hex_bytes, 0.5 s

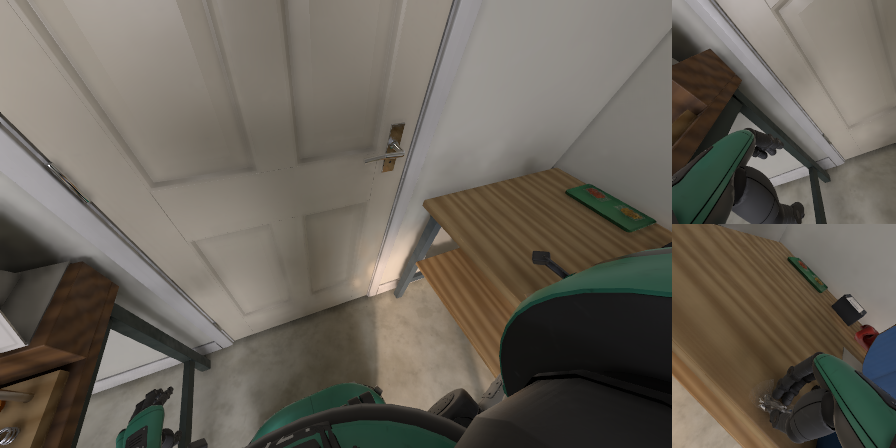R 538 532 226, -1 100 0, 85 1 53, 11, tips 15 33 125, 24 59 125, 6 59 125, -10 40 66, -21 39 59. L -349 684 19, -10 98 15, 57 18 -80, 77, tips 15 -13 124, 21 -106 124, 4 -106 126, -13 -107 121, -21 -38 54. Base. Head -20 42. Camera 1330, 2 74 68, 100 -3 0

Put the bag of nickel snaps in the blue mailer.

800800800800800800FFF7FF86B7FE7FA79A7FE8027947FF800800800800800800800800800800800800315800800800800800800800800800800800800800800800800800800800800
